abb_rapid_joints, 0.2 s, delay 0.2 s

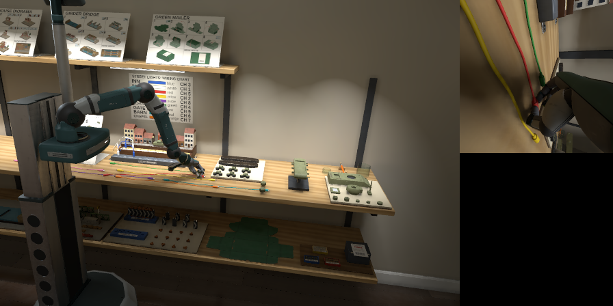R joints -41 71 91 -34 -57, 559 402 2, 65 -11 -75, 13 99 -3, 1, tips 17 35 107, 18 59 108, 7 43 73. Torso joints 787. Base. Camera 947 -1372 822, -12 93 -35, 99 15 4
MoveAbsJ [-40.6,70.6,91.5,-33.7,-57.0], vmax, fine, tool0;
g_MoveTo 0.9;
Set_thumb [17.1,35.3,107.0];
Set_index [18.2,59.1,108.4];
Set_middle [6.5,43.3,73.4];
Set_torso [787.5];
Set_base [0.0,0.0,0.0];

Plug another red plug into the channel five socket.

MoveAbsJ [-40.5,71.0,91.4,-34.6,-58.0], vmax, fine, tool0;
g_MoveTo 0.0;
Set_thumb [18.3,40.3,103.7];
Set_index [19.2,55.0,105.2];
Set_middle [6.5,43.3,71.4];
Set_base [0.2,0.0,0.0];
